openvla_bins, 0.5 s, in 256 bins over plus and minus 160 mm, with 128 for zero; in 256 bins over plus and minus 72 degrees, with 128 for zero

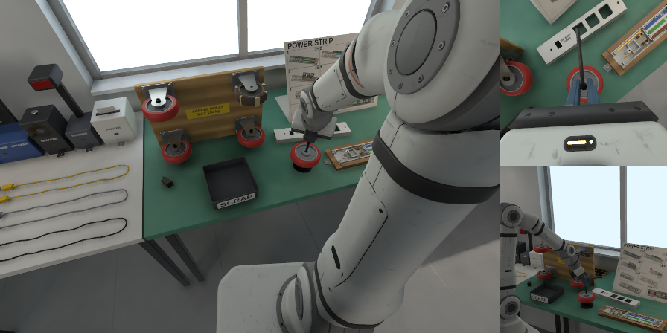R 187 -89 710, 15 25 96, 94 27 -22, 12. Camera 633, 0 -62 -78

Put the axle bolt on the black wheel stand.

128 143 146 128 128 128 0
